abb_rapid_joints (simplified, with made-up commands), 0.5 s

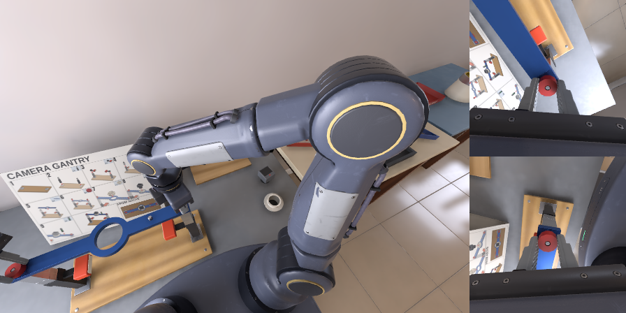R joints -52 22 -5 109 -13 64 129, 305 14 272, 0 0 -100, -96 -26 0, 28. L joints -12 -7 -34 112 -24 67 -140, 304 393 272, 0 0 -100, -80 59 0, 27. Torso joints 501. Base. Camera 41 -30 759, 57 -25 -78, -41 -91 0
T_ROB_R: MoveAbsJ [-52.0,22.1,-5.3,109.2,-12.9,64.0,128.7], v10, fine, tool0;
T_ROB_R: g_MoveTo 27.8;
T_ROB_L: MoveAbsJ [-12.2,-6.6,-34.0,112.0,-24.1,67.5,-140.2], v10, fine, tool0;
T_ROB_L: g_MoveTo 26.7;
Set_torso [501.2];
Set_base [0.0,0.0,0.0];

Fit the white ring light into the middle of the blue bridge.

T_ROB_R: MoveAbsJ [-52.2,21.7,-5.5,108.8,-12.7,64.8,129.5], v10, fine, tool0;
T_ROB_R: g_MoveTo 40.8;
T_ROB_L: MoveAbsJ [-12.4,-6.9,-33.8,111.7,-24.1,68.3,-140.7], v10, fine, tool0;
T_ROB_L: g_MoveTo 40.8;
